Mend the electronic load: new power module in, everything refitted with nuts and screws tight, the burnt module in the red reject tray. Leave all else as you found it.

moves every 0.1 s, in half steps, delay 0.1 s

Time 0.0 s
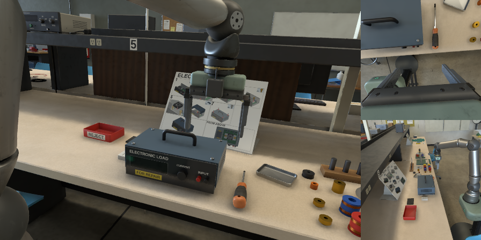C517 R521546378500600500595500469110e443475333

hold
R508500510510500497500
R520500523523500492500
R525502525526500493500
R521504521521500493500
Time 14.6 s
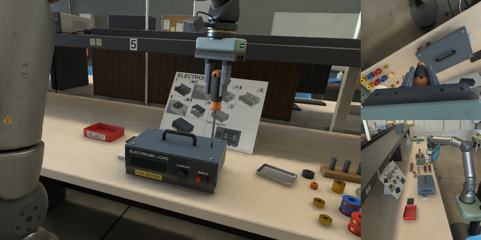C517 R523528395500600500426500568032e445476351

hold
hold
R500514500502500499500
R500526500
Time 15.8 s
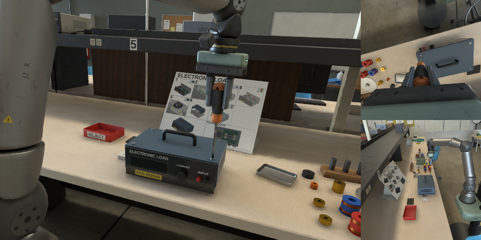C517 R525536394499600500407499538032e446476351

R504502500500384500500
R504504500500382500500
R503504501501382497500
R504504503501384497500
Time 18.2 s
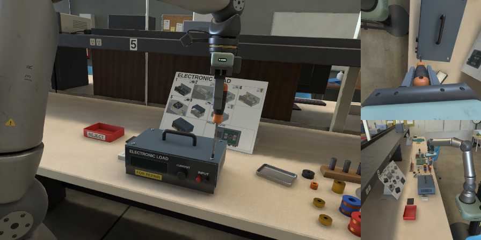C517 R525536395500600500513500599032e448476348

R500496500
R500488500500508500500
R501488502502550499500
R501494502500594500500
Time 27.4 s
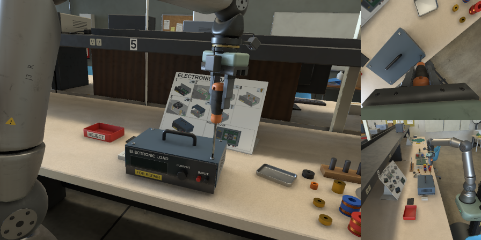C517 R526535395500600500565500424032e448476349

R499502503500384500500
R497502504501384497500
R498502501500382500500
R498504501500382500500
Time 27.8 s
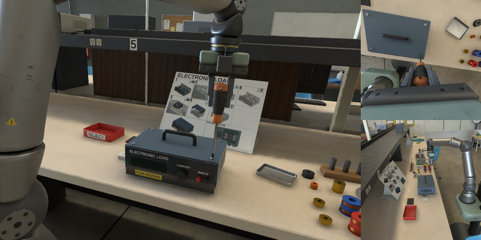C517 R526535396500600500600500503032e448476349

R498502501500384500500
R497502499501384497500
R497502499502384499500
R499502498502390499500
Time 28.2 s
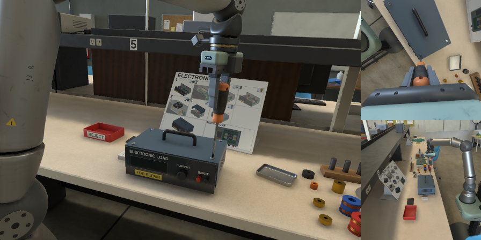C517 R525535396500600500561500580032e448476348

R500502500500432500500
hold
hold
R500504500502500499500
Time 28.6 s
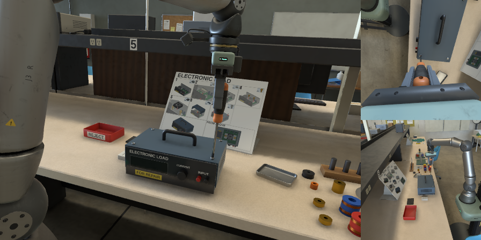C517 R525535395500600500513500599032e448476348

hold
hold
R501494502
R501488502500510500500
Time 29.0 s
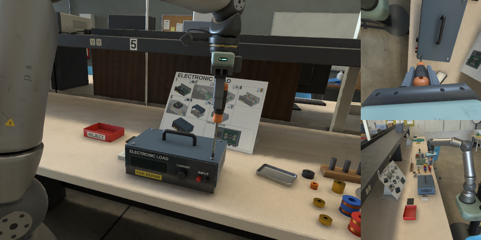C517 R525535395500600501512499599032e448475347

R501488502500550500500
R501496502500594500500
R503500501500614500500
R503500501500616500500
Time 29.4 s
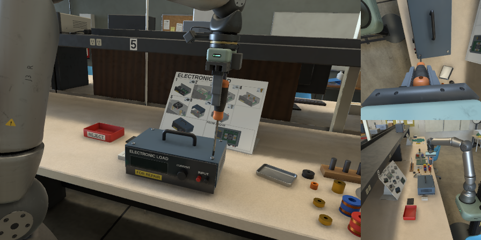C517 R525534396500600501547499588032e448476348

R503498501500616500500
R503498501501616502500
R503500498501616502500
R503500498500616500500
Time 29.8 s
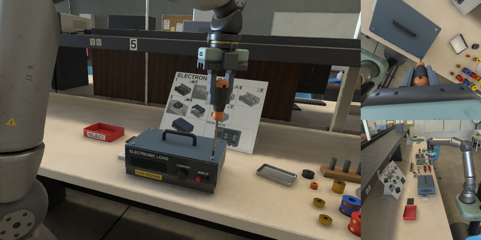C517 R526533396500600501598500519032e448476349

R502500499500616500500
R503500496501618502500
R503500496501618502500
R501500497500616500500
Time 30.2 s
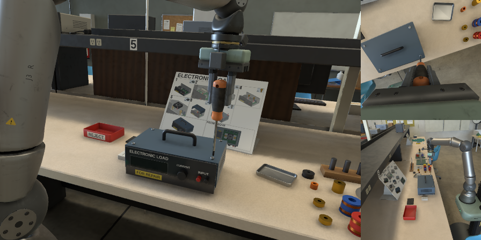C517 R526533395500600501577500436032e448476349

R498500497500616500500
R498500497501618502500
R498500497501616502500
R498500497500616500500
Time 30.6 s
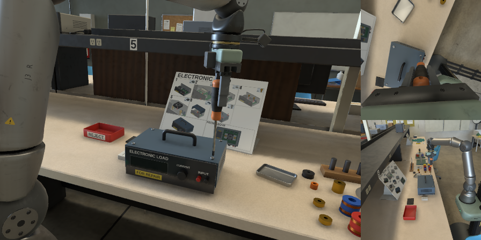C517 R526534395500600501498501400032e447476349

R496498497500616500500
R497498499501616502500
R498500501501618502500
R496500500500618500500
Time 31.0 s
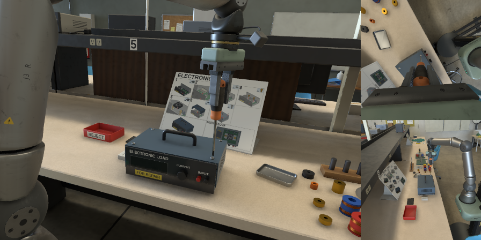C517 R526533394500600500422500438032e447476350

R496500500500616500500
R497500502500608500500
R499508503500568500500
R500514500500516500500
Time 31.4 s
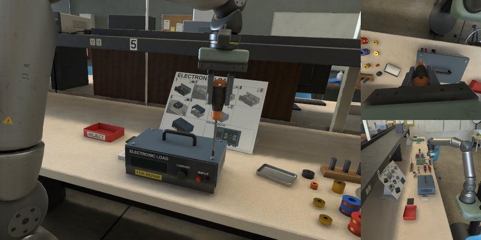C517 R525534394500600500402500520032e446476350

R502510499500454500500
R502504499500406500500
R504502500499386498500
R504502500500382500500
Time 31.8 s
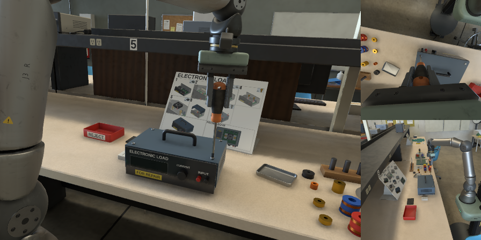C517 R525535394500600500400500494032e446476350

R504502500500382500500
R503502501500382500500
R504502503499382498500
R504502503499382498500
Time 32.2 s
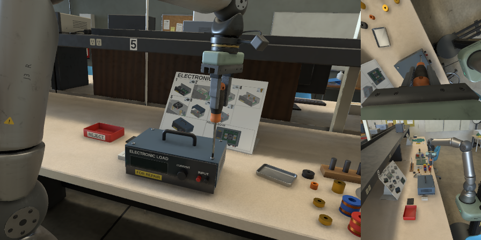C517 R526535394500600500442500419032e447476350

R504502503500382500500
R504502503500384500500
R502502503499384498500
R500502504501382497500
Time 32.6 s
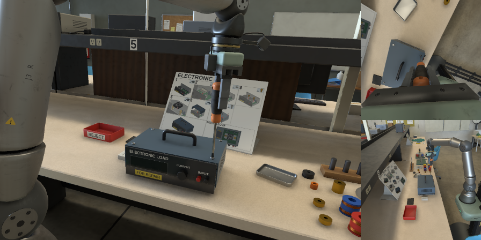C517 R526535395500600500526500404032e448476350

R499502503501382497500
R499502503499384498500
R499502503499384498500
R499502503500384500500
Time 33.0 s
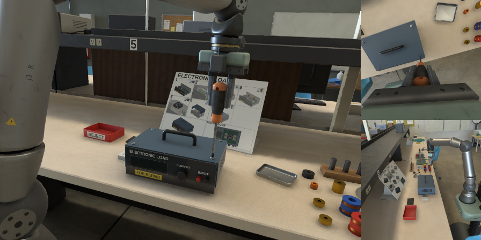C517 R526535395500600500592500460032e448476349

R498502501500384500500
R498502501501382497500
R497502499502382499500
R498502501500384500500
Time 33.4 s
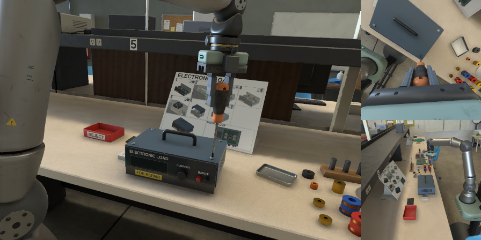C517 R525535396500600500589500546032e448476348

R498502501499384498500
R497502499501392497500
R499502498502432499500
hold
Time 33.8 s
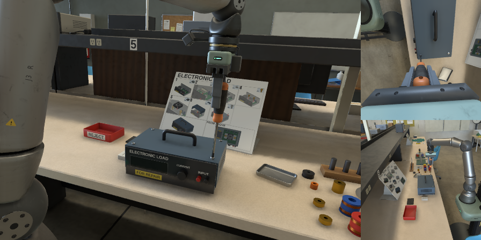C517 R525535396500600500523500597032e448476348

R501502502500496500500
hold
hold
R500494500
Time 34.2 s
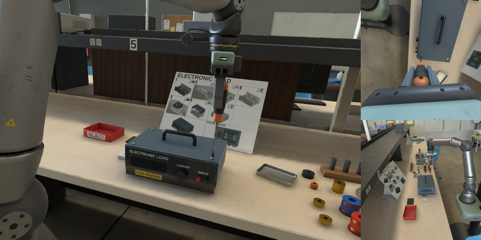C517 R525535395500600500512500599032e448476348

R500488500502510499500
R501488502502550499500
R503494501500594500500
R504500503501614502500
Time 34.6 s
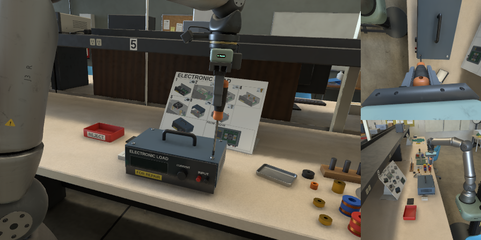C517 R525533396501600501528499596032e448476347

R503500501501616502500
R503500501500616500500
R503500501498616501500
R502500499501616502500
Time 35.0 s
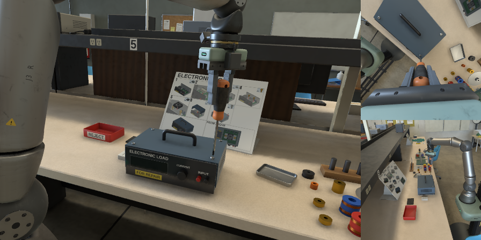C517 R526533396501600501592499540032e448476348

R503500498501618502500
R503498496500618500500
R503500496500616500500
R500500496500616500500
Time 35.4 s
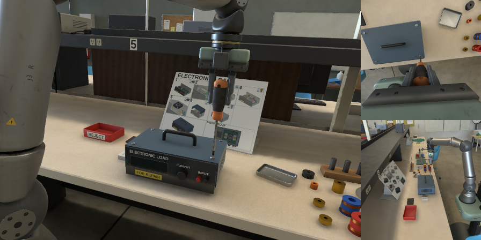C517 R526533396500600500589500454032e448476349

R501500497501616502500
R501500497501618502500
R498500497501618502500
R496500497500616500500
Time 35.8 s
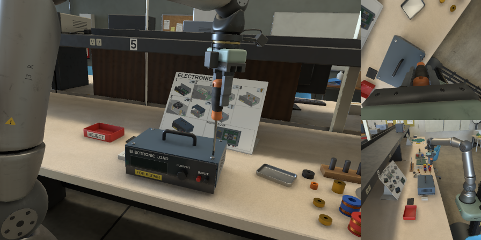C517 R526533395500600501520501402032e448476349

R498498497500616500500
R497498499501616502500
R497500499501616502500
R496500500500616500500
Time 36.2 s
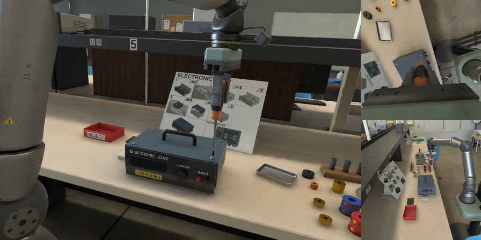C517 R526533394500600501437501422032e447476349

R497500499500618500500
R497500502500618500500
R498502501500608500500
R498508501500566500500
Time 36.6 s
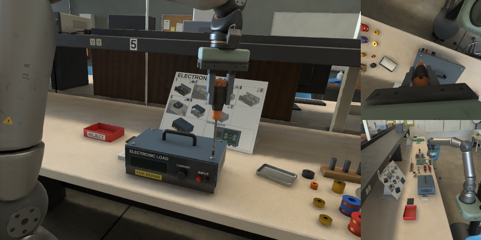C517 R525533394500600500400500500032e446476350

R500512500500516500500
R500510500500456500500
R502504499500406500500
R503502498500386500500
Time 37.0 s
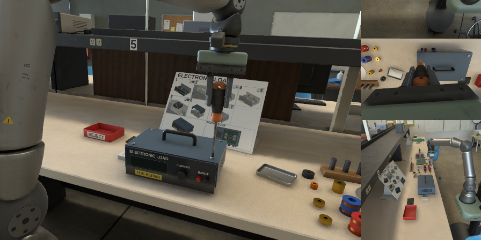C517 R525535394500600500401500515032e446476350

R504502500500382500500
R504502500500382500500
R503502501500382500500
R504502503499382498500
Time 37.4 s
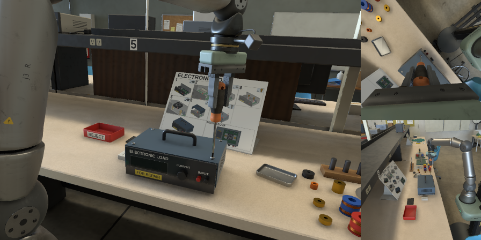C517 R526535394500600501425500434032e447476349

R504502503499382498500
R504502503499382498500
R502502503499382498500
R502502503499382498500
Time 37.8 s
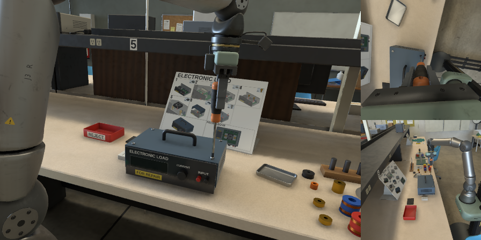C517 R526535395500600501504501400032e448476349

R502502503500382500500
R502502503500382500500
R499502503499384498500
R499502503501384497500
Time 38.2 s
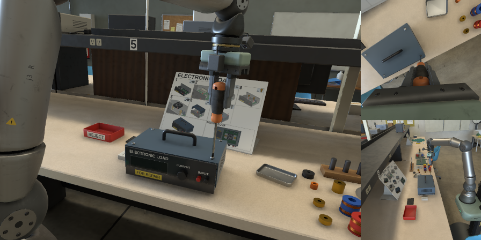C517 R526535395499600500581501441031e448476349

R498502501501382497500
R498502501501382497500
R498502501499384498500
R498502501499384498500
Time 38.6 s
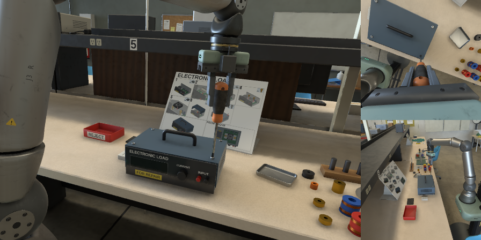C517 R525535396500600500597500525031e448476348

R498502501499384498500
R497502499502384499500
R499502498502390499500
R500502500502432499500
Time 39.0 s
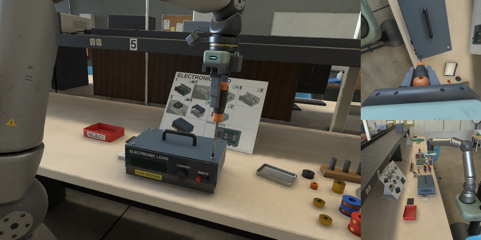C517 R525535396500600500542500591031e448476348

R500502500500476500500
hold
hold
R501494502
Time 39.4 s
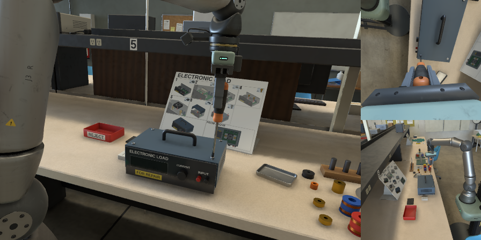C517 R525535395500600500512500599032e448476347

R501488502502510499500
R501488502502550499500
R500494500500594500500
R503500501498614501500
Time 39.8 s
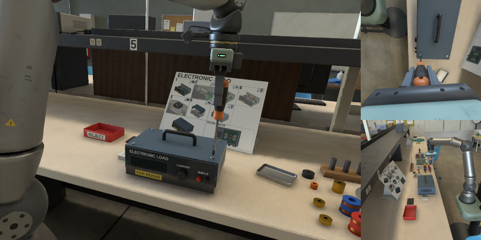C517 R525533396500600501528499596032e448476347

R503500501500616500500
R503500501500616500500
R503500501501616502500
R504500500501616502500
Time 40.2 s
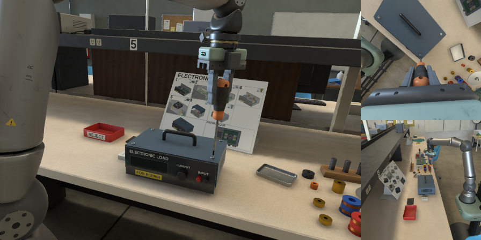C517 R525533396501600500592499540032e448476348

R503498498500616500500
R503498496500618500500
R501500497500618500500
R501500497501616502500
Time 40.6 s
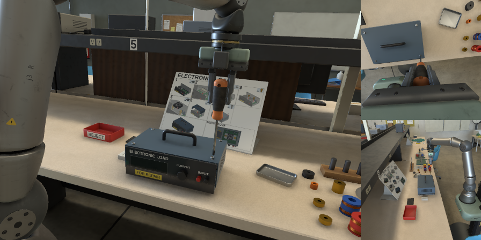C517 R526533395500600500589500454032e448476349

R501500497501616502500
R500500496500618500500
R498500497500618500500
R499500498500616500500
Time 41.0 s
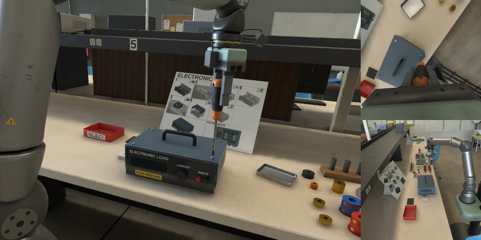C517 R526533395500600500520500402032e448476349

R499500498501616502500
R496500497501616502500
R496498497500616500500
R496500500500616500500
